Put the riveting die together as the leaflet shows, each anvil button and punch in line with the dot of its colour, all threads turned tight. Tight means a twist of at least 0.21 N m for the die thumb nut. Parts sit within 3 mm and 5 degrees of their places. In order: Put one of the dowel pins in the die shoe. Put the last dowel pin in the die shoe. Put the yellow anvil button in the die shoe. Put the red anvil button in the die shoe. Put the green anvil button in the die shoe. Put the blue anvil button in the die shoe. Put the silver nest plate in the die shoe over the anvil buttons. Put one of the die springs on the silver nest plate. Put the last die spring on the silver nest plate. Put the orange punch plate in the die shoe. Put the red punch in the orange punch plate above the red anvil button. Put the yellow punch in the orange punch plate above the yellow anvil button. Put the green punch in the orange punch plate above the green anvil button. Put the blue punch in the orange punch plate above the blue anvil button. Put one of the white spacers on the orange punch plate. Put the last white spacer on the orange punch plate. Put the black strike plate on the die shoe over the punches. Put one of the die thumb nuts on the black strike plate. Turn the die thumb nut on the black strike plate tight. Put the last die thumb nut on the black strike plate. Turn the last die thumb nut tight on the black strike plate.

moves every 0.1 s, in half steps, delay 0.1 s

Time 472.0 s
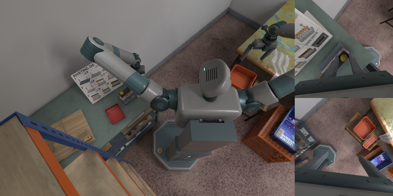C565 R677737437500600500600500498128e704630366 L472784424500600500597500523041e429652388

L500498498500360500500
L500498498500360500500
L502498498500360500500
L502498498500366500500
L502500498500402500500
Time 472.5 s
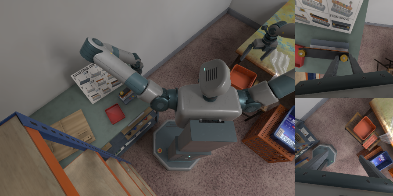C565 R677737437500600500600500498128e704630366 L472784424500600500535500594041e428653388

L500500498
hold
L500498498
hold
hold
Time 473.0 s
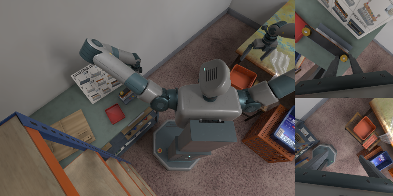C565 R677737437500600500600500498128e704630366 L472784424500600500503500600041e428654388

L500498498500544500475
L500498498500586500500e507494507
L500498498500622500500
L500498498500636500500
L500498498500640500500
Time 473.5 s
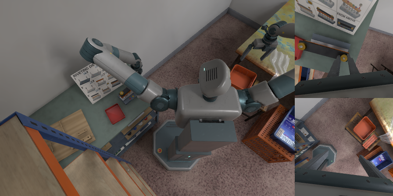C565 R677737437500600500600500498128e704630366 L472784424500600500554500584027e429653388

L499498496500640500500e509494507
L499498496500640500500
L499498496500640500500
L499498496500640500500
L499498496500642500500
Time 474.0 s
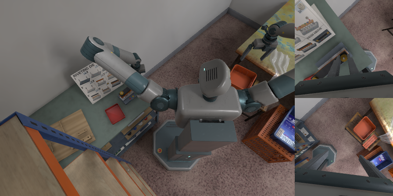C565 R677737437500600500600500498128e704630366 L472784424500600500600500501027e430652389

L499498496500642500500e509494507
L499498496500640500500
L499498496500640500500
L497498496500640500500
L497498496500640500500e507494507
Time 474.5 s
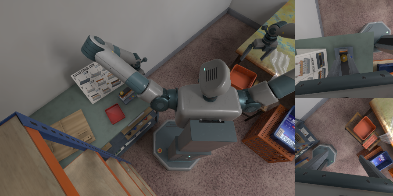C565 R677737437500600500600500498128e704630366 L472784424500600500564500424027e431651389

L497498496500640500500
L497498496500640500500
L498498498500642500500
L498498498500642500500
L498500498500642500500
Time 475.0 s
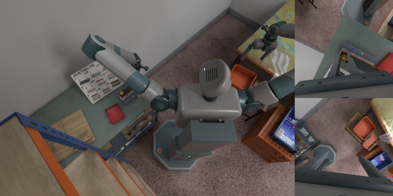C565 R677737437500600500600500498128e704630366 L472784424500600500472500404027e431650390

L498500498500640500500e509494509
L498500498500640500500
L498500498500640500500
L498500498500634500500
L498500498500598500500
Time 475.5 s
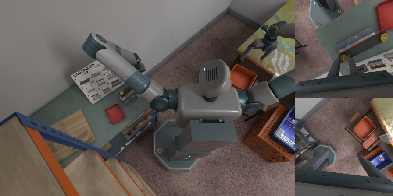C565 R677737437500600500600500498128e704630366 L472784424500600500405500470027e433649391

hold
hold
hold
hold
hold
L500498498500456500514
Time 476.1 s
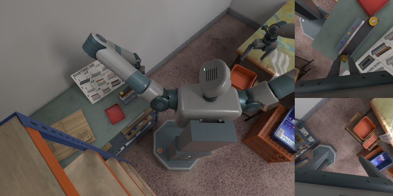C565 R677737437500600500600500498128e704630366 L472784424500600500400500503027e433649391

L500498500500412500500e500500502
L500498498500376500500
L500498498500364500500
L500498498500362500500
L500498498500360500500
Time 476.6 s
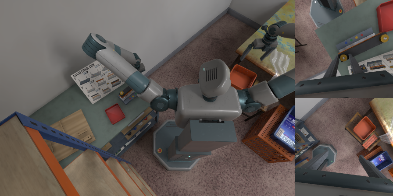C565 R677737437500600500600500498128e704630366 L472784424500600500414500449041e432649390

L500498498500360500500
L500498498500360500500e500502502
L502498498500360500500
L502498498500360502500
L502498498500360500500
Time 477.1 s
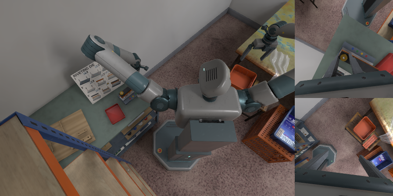C565 R677737437500600500600500498128e704630366 L472784424500600500504500400041e431650389

L500498498500360500500
L500498498500360500500
L500498498500360500500e501504504
L500500498500360500500
L502500498500358500500
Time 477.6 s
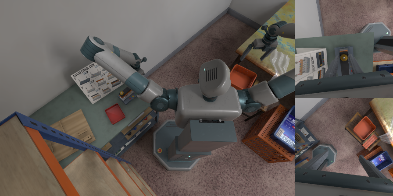C565 R677737437500600500600500498128e704630366 L472784424500600500579500439041e430651389

L502498498500358500500
L500498498500360500500e498504500
L499498496500360500500
L499498496500360500500
L500498498500360500500
